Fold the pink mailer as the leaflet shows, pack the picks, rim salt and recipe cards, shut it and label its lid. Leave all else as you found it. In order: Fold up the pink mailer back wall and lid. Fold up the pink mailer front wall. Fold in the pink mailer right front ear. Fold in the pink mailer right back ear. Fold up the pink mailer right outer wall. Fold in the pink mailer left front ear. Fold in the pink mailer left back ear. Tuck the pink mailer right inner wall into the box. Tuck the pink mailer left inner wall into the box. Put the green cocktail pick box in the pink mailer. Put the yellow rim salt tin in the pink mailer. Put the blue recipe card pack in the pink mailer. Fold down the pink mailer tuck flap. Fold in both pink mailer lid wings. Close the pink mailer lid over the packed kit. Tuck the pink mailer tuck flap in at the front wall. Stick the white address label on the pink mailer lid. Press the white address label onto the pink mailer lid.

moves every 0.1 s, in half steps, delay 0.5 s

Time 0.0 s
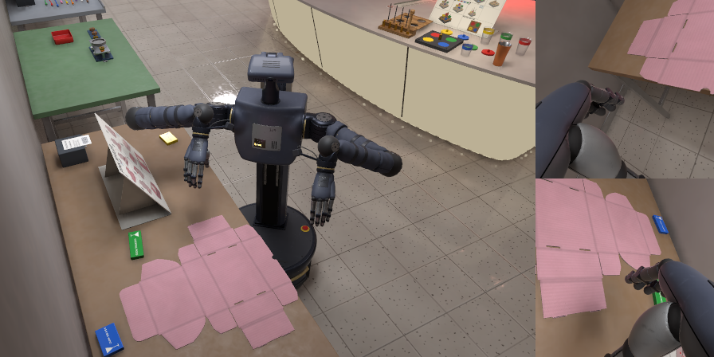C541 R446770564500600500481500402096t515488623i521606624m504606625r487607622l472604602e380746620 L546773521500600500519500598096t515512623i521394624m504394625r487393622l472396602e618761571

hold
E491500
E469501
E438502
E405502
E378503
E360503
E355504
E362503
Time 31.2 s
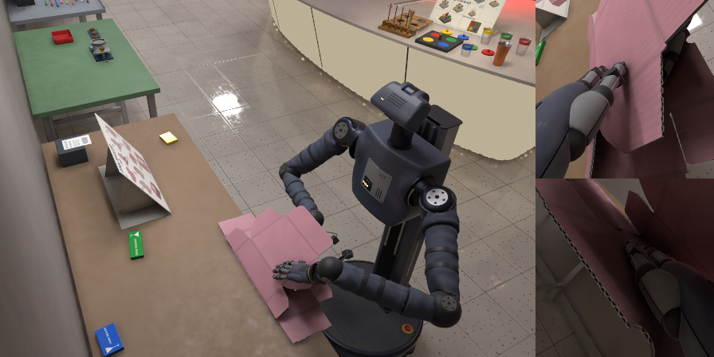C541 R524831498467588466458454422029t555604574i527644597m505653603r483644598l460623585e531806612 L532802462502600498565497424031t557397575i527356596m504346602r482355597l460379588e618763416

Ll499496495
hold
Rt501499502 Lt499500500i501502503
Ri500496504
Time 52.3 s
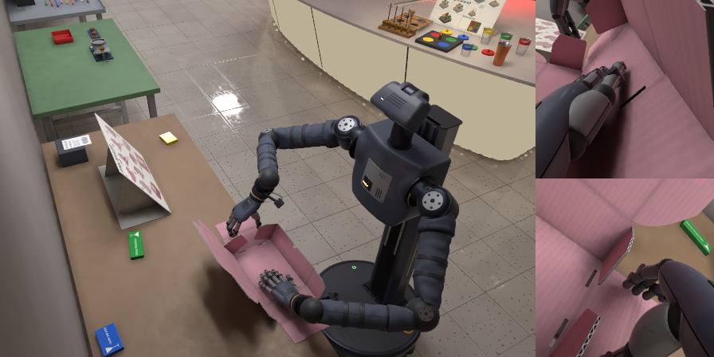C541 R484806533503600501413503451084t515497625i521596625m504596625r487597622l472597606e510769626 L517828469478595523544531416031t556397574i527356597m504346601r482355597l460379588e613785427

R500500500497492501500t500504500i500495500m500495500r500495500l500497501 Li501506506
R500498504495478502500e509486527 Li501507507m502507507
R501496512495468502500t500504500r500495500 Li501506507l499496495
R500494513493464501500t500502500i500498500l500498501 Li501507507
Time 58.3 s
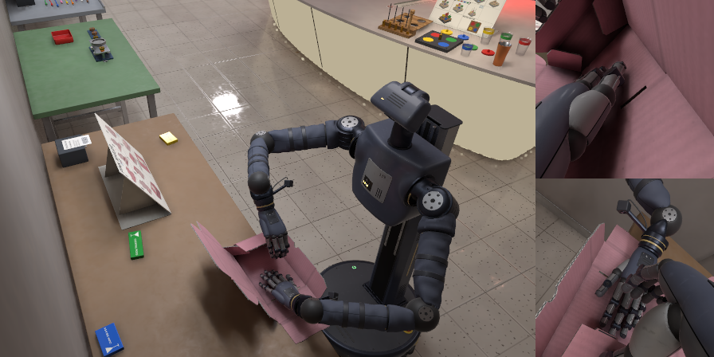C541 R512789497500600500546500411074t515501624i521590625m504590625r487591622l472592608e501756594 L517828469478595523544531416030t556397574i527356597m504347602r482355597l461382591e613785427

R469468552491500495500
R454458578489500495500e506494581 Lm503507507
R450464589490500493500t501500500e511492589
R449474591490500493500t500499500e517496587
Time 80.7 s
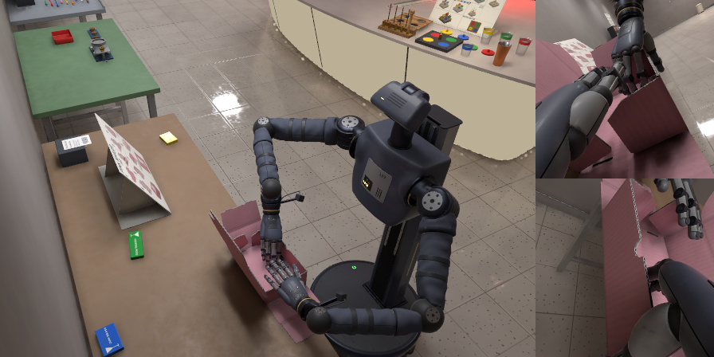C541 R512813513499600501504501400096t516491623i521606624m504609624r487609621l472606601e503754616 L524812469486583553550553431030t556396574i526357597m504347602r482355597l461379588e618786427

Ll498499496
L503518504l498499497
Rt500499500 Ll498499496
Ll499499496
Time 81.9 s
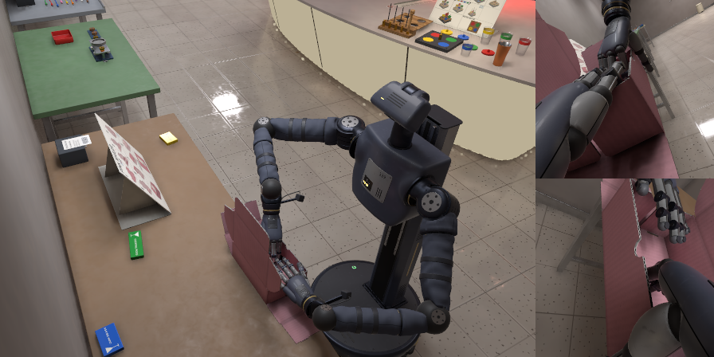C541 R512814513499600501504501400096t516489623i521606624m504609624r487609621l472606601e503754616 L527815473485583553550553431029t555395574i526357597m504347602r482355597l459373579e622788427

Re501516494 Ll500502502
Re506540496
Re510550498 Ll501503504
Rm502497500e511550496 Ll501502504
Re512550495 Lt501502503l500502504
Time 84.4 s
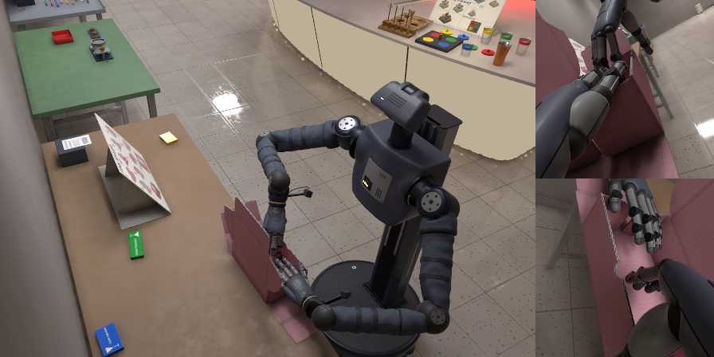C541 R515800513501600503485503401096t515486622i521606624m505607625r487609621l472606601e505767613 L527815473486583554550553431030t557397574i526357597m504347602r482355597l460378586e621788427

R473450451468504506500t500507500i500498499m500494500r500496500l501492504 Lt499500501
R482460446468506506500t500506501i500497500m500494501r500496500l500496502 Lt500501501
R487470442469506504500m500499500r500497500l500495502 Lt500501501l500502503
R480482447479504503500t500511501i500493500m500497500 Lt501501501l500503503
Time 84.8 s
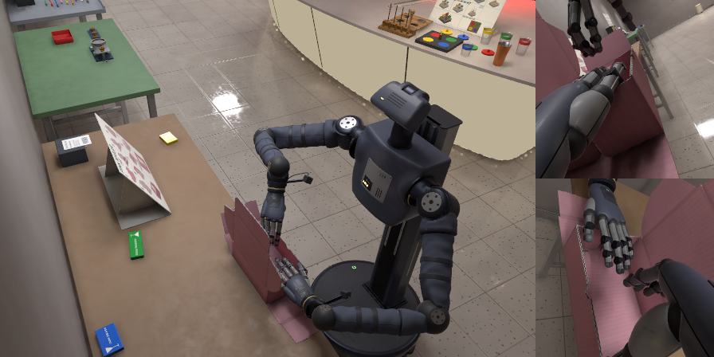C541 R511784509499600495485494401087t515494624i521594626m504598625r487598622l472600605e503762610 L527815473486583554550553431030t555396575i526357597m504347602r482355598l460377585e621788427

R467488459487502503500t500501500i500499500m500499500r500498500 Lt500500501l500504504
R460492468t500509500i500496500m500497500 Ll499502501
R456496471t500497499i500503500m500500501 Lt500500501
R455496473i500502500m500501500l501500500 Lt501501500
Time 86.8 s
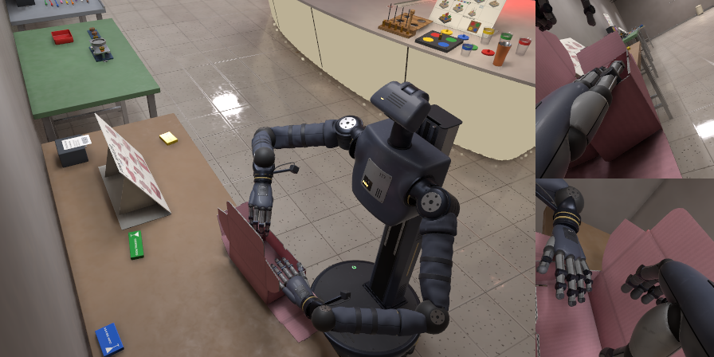C541 R502772507499597477501477403070t515505624i521589625m504589625r488590622l472591609e504762614 L527815473487583554551553432029t556396573i526357597m504347602r482355598l460376581e621788427

R441506585503480499500 Lt502503503l499502503
R441508582501482498500 Lt502502502l499501501
R441508580501482498500 Ll499501502
R445516578495484497500e513498527 Ll499501502
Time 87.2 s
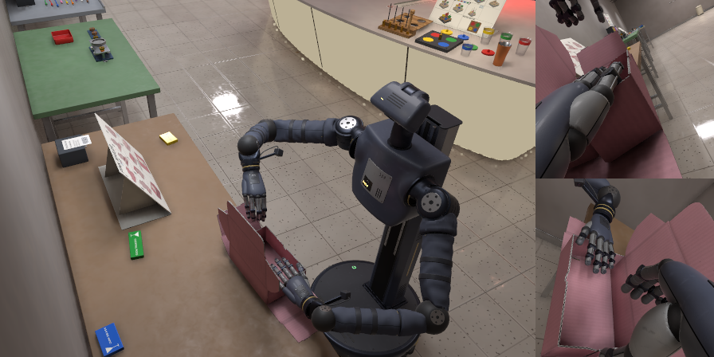C541 R496772522502599485520485403070t515505624i521589625m504589625r488590622l473590609e505759621 L527815473487583554551553432028t553395573i526357597m504347602r482355598l460376582e621788427

R450526573488484494500 Ll499502503
R455540562480486490500 Ll500504504
R464554549473490486500
R479566523473494486500
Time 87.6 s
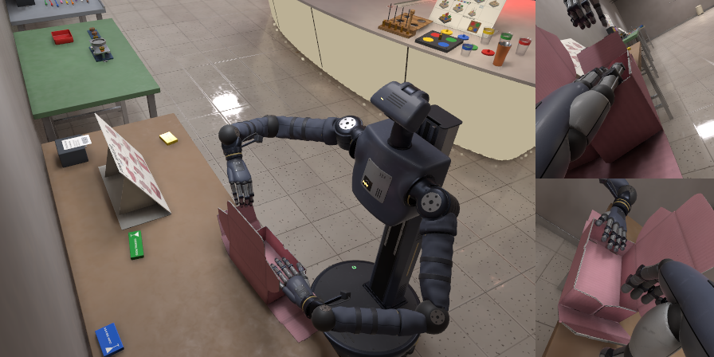C541 R482774543505599486536485408070t515505624i521589625m504589625r488590622l473590609e509759630 L527815473487583554550553432030t555396575i526357597m504347602r482355597l460376583e621788427

R496570498475496487500 Lt500501501
R507568481479498489500
R512562477483500489500
R508540484490500493500 Lt500500501
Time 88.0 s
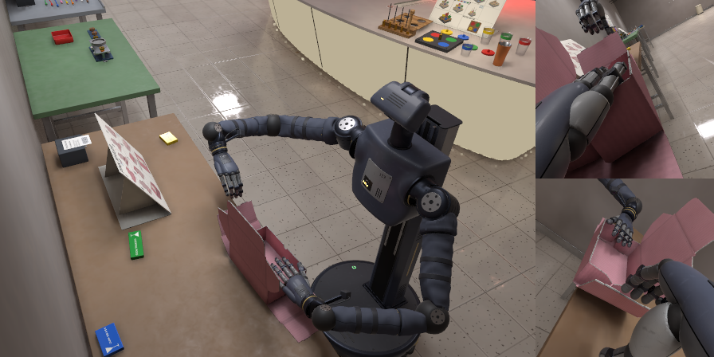C541 R474780555512596475543472414070t515505624i521589625m504589625r488590622l473590609e511761634 L527815473486583554550553431030t556397575i526357597m504347602r482355597l460377585e621788427

R502516492496500498500 Lt502501501
Lt500501501
Lt500501501
hold
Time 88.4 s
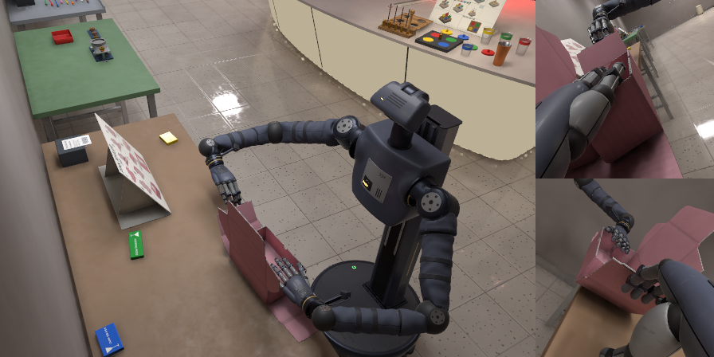C541 R475795554523588457541452423070t515505624i521589625m504589625r488590622l473590609e515772633 L527815473486583554550553432030t555396574i526357597m504347602r482355597l460378585e621788427

Lt502501502
hold
R495496488496496498500
R491490464489488495500e476502454 Lt501501502
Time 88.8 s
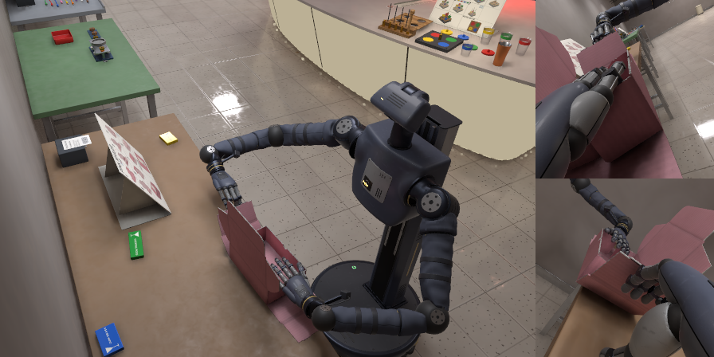C541 R475797553523587456541450424070t515505624i521589625m504589625r488590622l473590609e515773633 L527815473486583554550553432029t554396574i526357597m504347602r482355597l460378585e621788427

R494486445485486490500 Lt500501502
R509484442481490488500 L503516499
R523484446479496487500 L504514502t501501501
R530484450478500486500 Lt501502502
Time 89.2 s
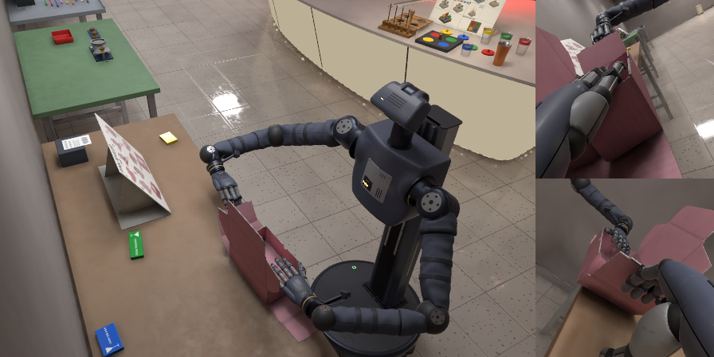C541 R475797552524586455541449425070t515504624i521589625m504589625r488590622l473590609e515774632 L527815473486583554550553432029t556396574i526357597m504347602r482355597l460378585e621788427

R532488451479500485500 Lt502502501
R530496450480500486500 Lt501501502
R529504452481500488500e510528485 L502516501
R529508452481500488500e511528483
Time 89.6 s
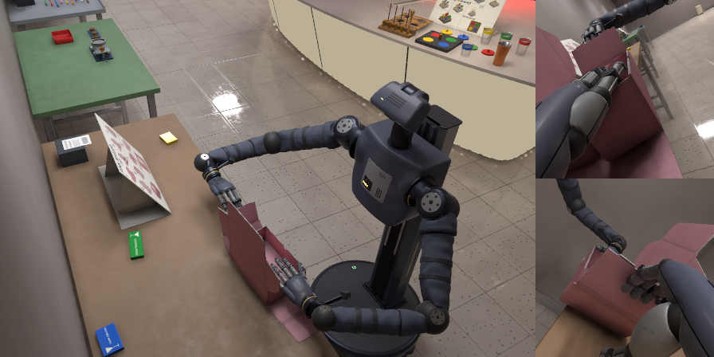C541 R477793540534577446542436436070t515505624i521589625m504589625r488590622l473590609e512777622 L527815473486583554550553431029t556396574i526357597m504347602r482355597l460378585e621788427

R525510455488500492500 Ll500501502
R523512458500500500500
R523512463512500508500 Lt500501501
R523512464522500514500
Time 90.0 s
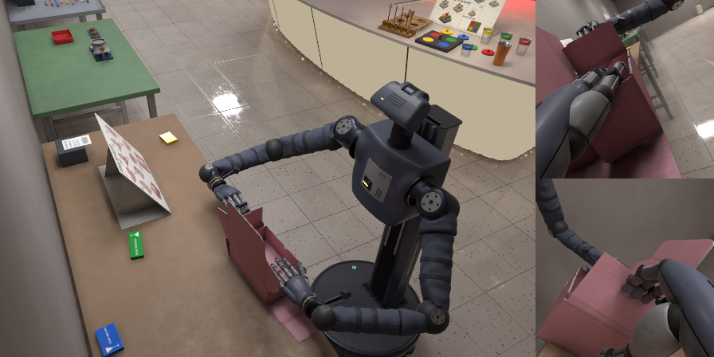C541 R484791530542564436535423446070t515505624i521589625m504589625r488590622l473590609e514783619 L527815473487583554550553432030t557396574i526357597m504347602r482355597l460378585e621788427

R519512467527500518500m500502500 Ll500501502
R514510473529500519500 Lt500501501
R511510479530500520500 Lt499500501l500501501
R508510484530500520500e480464499 Lt501501501l500502502
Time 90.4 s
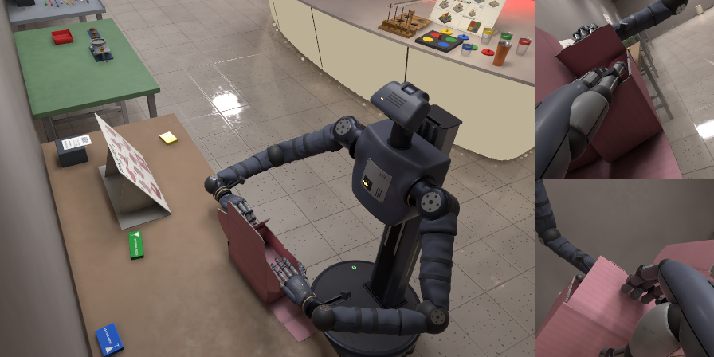C541 R490793521542563435534422447069t515505624i521589625m504588625r488590622l473590609e515786616 L527815473486583554550553431030t556396575i526357597m504347602r482355597l460377585e621788427

R507512486531500518500m500501501
R505514487531502518500 Lt500500501l500502502
R505518487530500520500 Ll499501501
R505524489530500520500 Lt499500500
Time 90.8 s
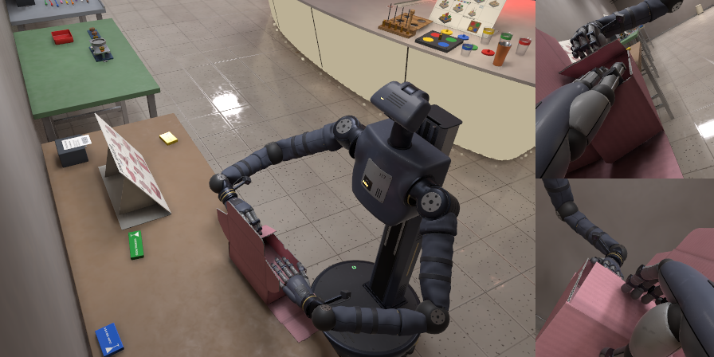C541 R493795516533580450544440433070t515505624i521589625m504589625r488590622l473590609e512781615 L527815473486583554550553431030t555396575i526357597m504347602r482355597l460376585e621788427

R504526493526500515500t500506500i500495500m500495500r500495500l500496500 Lt499500500
R498526499517500511500l500496500
R495524502512500508500t500506500i500501500m500501500r500495500l499497500 Ll500501500
R494522504510500507500t500504500i500498500m500499500r500496500l499499499 Lt499499500
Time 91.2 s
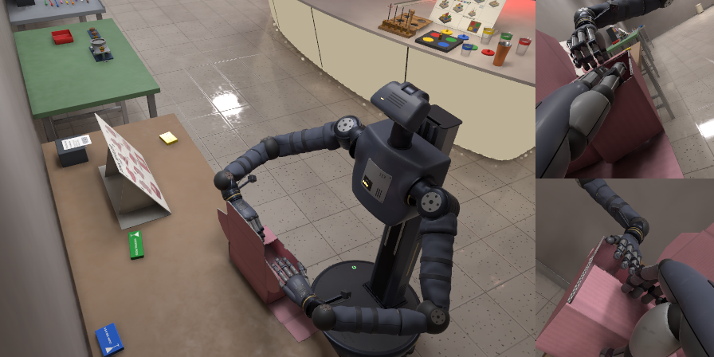C541 R494798514520593469551463422071t515505624i521589625m504590625r488590622l473590609e508774613 L527815473485583553550553431030t556397575i526357597m504347602r482355597l460378586e621788427

R496522503509500505500t500506500i500496500m500499500l499501498 Ll500501500
R497522501507500504500t500506500i500494500m500497500r500497500l499501498 Lt501500500l500500499
R496520503505500503500t500506500i500495500m500496500r500499500l499500498 Ll500500499
R496518504505500503500t500505500i500495500m500496500r500499500l499498499 Lt502501500l500500499
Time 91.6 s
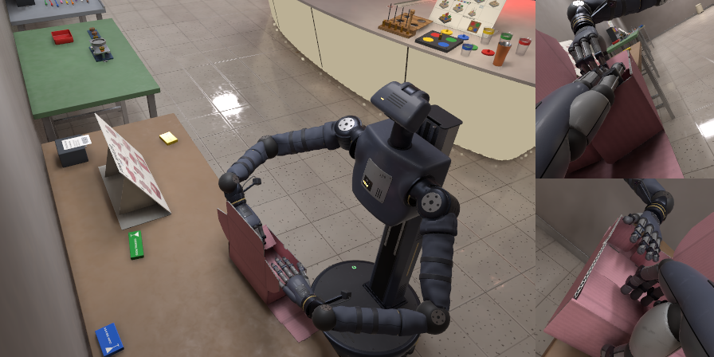C541 R494804514511598483553479418063t515510624i521587625m504588625r488585622l474583611e506772611 L527815473485583553550553431030t554396575i526357597m504347602r482355598l460377586e621788427

R494518504505500503500t500505500i500495500m500496500r500499500l500497500 Lt499500500l500500499
R494518504505500503500t500504500i500495500m500496500l500497500 Lt501500500l499500498
R496516504504500504500t500504500i500495500m500496500l500497500 Lt500500501l499499497
R496512504504500504500t500504500i500495500m500496500r500499500l500496500 Ll499499497
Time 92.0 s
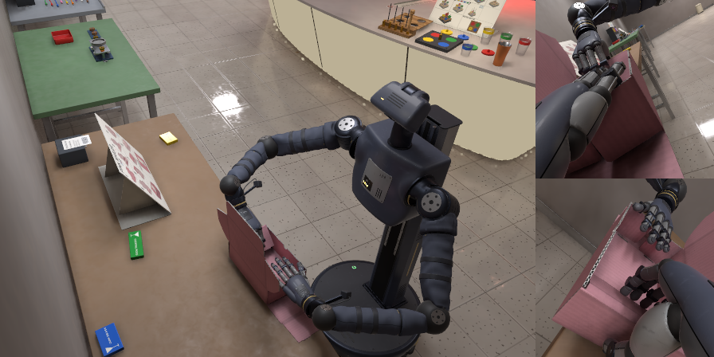C541 R494807515508599487554485417054t516516624i521583625m504586625r488582622l473583609e506772610 L527815473485583553549553431029t556396574i526357597m504347602r482355598l460377586e621788427

R496508504505500503500t500504500i500495500m500496500l500496500e497490501 Ll499499497
R495504502t500504499i500494500m500496500l500496500 Lt501501500l499498496
R495500502504500502500t500505499i500494500m500496500r500499500l500497500 Lt500500501l499499496
R496500503504500502500t500506498i500493499m500496499l500497500 Ll499498496
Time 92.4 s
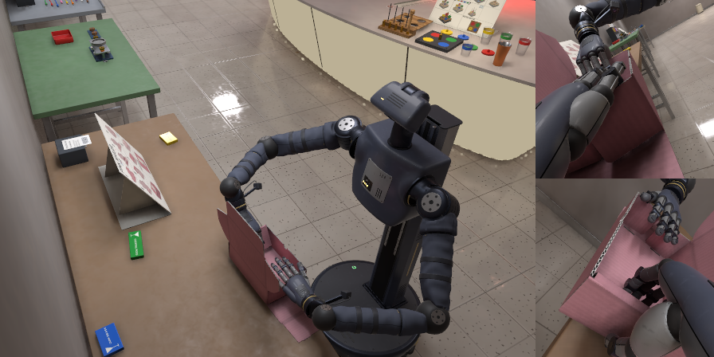C541 R493811516506599491554489417045t516521624i521579625m504581625r488581622l473579609e506772610 L527815473485583553550553431030t557396574i526357597m504347602r482355597l460377585e621788427

R496498503504500502500t500506499i500493499m500496499r500498500l500497500 Lt499500501l499499496
R496496503504500502500t500506499i500492499m500496499l500497500 Ll499499496
R496496503504500502500t500506499 Ll499498495
R496498503504500502500t500507499i500493499m500497500r500498500l500498500 Ll499498495
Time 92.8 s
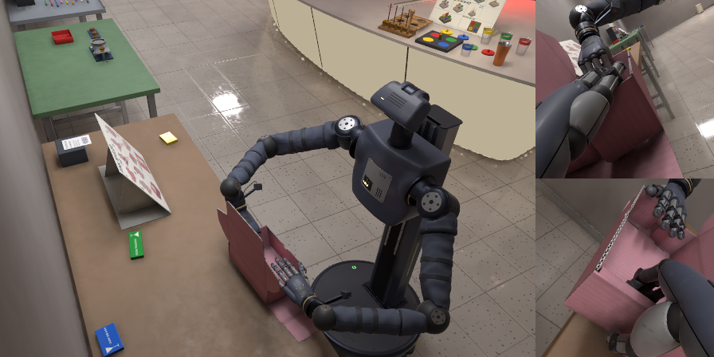C541 R492811517504600494554493416035t516526624i521575625m504577625r488581622l473574609e506771610 L527815473485583554550553431030t556396574i526357597m504347602r482355597l459375582e621788427

R496498503504500502500t500508498i500492499m500497500l500497500 Ll500499496
R496496503504500502500t501508498i500492498m500496500r500498500 Ll500499497
R496496503504500502500t501509497i499491498m500496499r500497499l500497500 Ll500500497
R496498503t501509497i499492498m500496499l500497500
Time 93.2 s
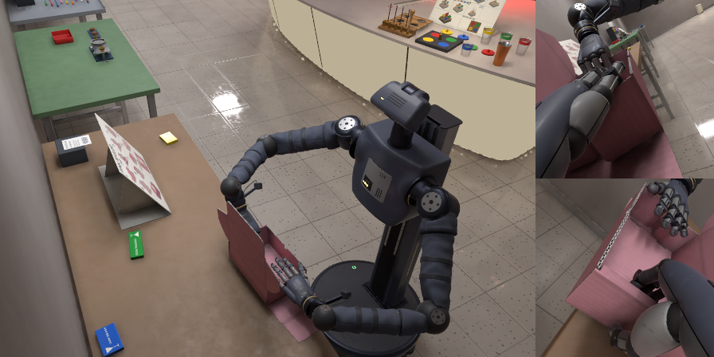C541 R492811518502600496554496416025t516532623i521571625m504572624r488579622l473571609e505770610 L527815473486583554550553431029t555396574i526357597m504347602r482355597l459373579e621788427

R497498501502500501500t501509497i500492498m500497499r500497500 Ll499500498
Rt501508498m500497500r500498500l500498500 Lt501502502l500505504
Rt501509498i500494499m500497500r500498500l500498500 L502512501l500503504
Rt501510497i499493499m500497500r500498500 Lt501502503l500503505
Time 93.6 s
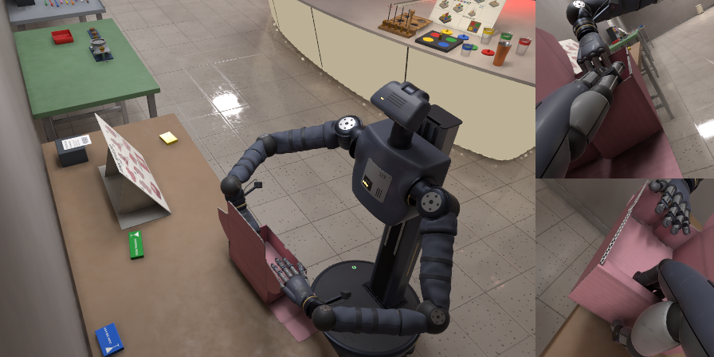C541 R491810519501600499554499416014t516537621i521565624m504568624r488577622l473568609e505769610 L527815473486583554550553432029t555396574i526357597m504347602r482355597l459371577e621788427

Rt501512496i499492498m500497500r500498500l500498500 Lt499501503l499501503
R502500496t501514494i500490497m500496499r500498500l500497500 Lt500501503l500502504
Rt502515493i500489496m500496499r500497500 Lt501502502
Rt502517493i500488496m500496499l500497500 Ll500502503
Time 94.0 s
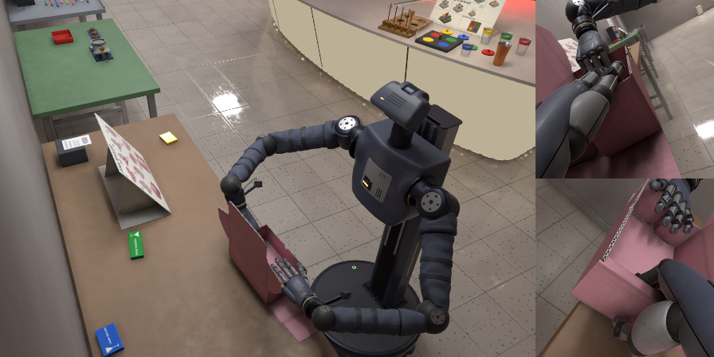C541 R490810520500600500554500416007t516541621i521561624m504564624r488573621l473565609e505768610 L527815473487583554551553432029t555395573i526357597m504347602r482355598l460374578e621788427

Rt502518492r500497500 Ll500501503
Rt502519492i499488496m500496499r500497500 Lt499501502l500501503
R499502497i499487495m500495498 L498514504t498500502l500502503
R500506496502500496500t502514494i499490497m500497499r500498500 L495514511t498500502
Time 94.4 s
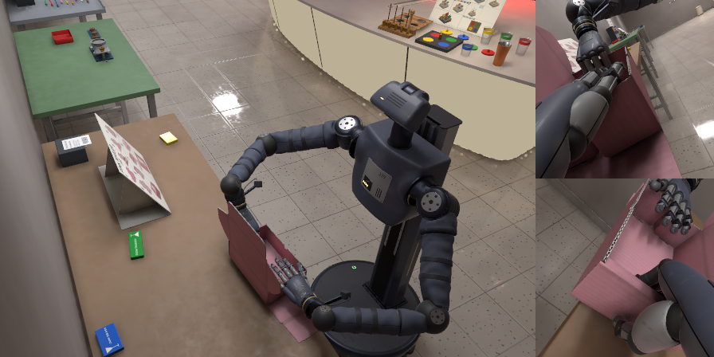C541 R491810520500600500554500416005t516541621i521560624m504562624r488571621l473562609e505768610 L527815473487583555551553432030t556396574i526357597m504347602r482355597l459375581e621788427

R500510496505500494500t501510497i500492498m500498500 L492512516t499500501l500503504
R500512496506500492500t501507498i500495499m500499500 L490510520
R500510496505500491500t501505499i500496499 L491504518t500501501
R499508497505500491500t501505498i500497499m500501500 L494494517
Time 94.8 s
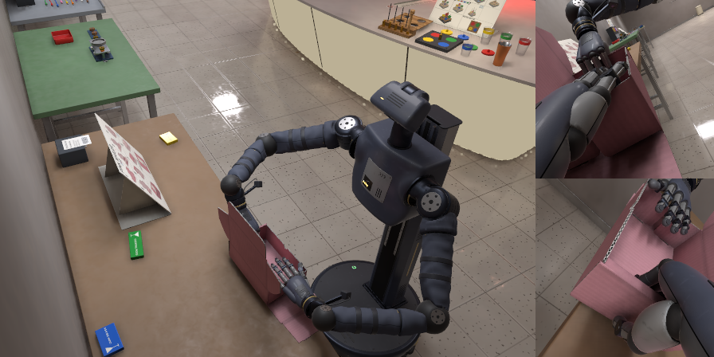C541 R491810520500600500554500416004t516541622i521560625m504561624r488567621l473561609e505768610 L527815473486583554550553432031t557397575i526357597m504347602r482355597l460375583e621788427

R498512499505500491500t500504499i500498499 L496474516496494498500t499500500
R498514499506500492500t500503499i500499499 L502444514491480500500l501501500e525466472
R500516500506500492500 L507422513487468503500t500499499l501499499e540448460
R500514500506500492500i500498500 L509414513487464504500
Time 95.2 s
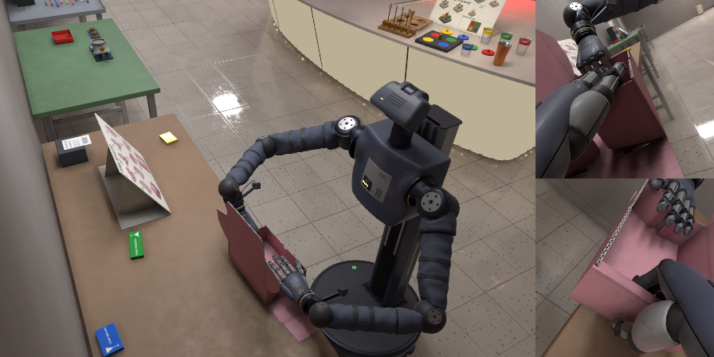C541 R491812519506600504554500416006t516539623i521559625m504560624r488566621l473561609e505769607 L525815476487583554550553432030t556397575i526357597m504347602r482355597l459377585e619789428

R500516500505500494500 L508416515487464504500l500499499
Ri500499500m500501501 L505418516487466504500
Rr500501501 L505418516487466504500
L505418516487466504500
